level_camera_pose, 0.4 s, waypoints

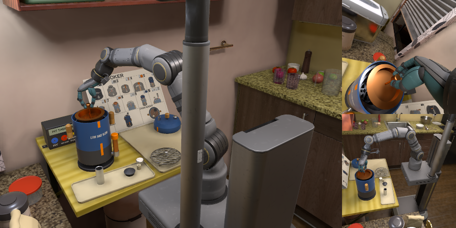R -327 453 1044, 0 100 0, -100 0 5, 12, tips 13 26 104, 21 49 106, 5 51 105. Base. Camera 718, 0 43 90, 100 0 0
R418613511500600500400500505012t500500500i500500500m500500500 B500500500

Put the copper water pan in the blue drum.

R419614511498600496400498505000t502514495i498492498m500494498
